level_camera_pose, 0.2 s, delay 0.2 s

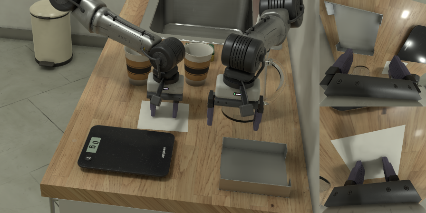R 45 829 1204, 0 100 0, -100 0 7, 47. L 197 706 996, 0 100 0, -99 0 13, 94. Camera 1756, 2 56 83, 100 -4 0
R511707551500600500400500507047 L549677499500600500401500513094

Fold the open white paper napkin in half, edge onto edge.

R511708551
